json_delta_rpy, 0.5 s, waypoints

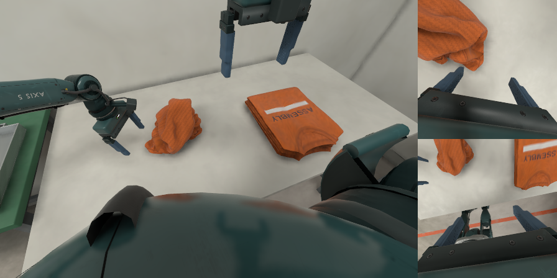R 351 -223 1214, 0 0 -100, 0 -100 0, 110. L 528 74 921, -9 -23 -97, -83 56 -6, 101. Base. Head -22 52. Camera 99 -28 1378, 57 -23 -79, -37 -93 0

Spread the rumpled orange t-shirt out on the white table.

{"right": {"position": {"x": 0.1, "y": 0.0, "z": 0.5}}, "left": {"position": {"x": 15.5, "y": -2.8, "z": -23.0}, "rotation": {"roll": -3.1, "pitch": 6.5, "yaw": 25.9}}, "base": {"forward": -0.2, "left": 0.1, "turn_left": 0.0}, "head": {"pan": 0.1, "tilt": -0.1}}
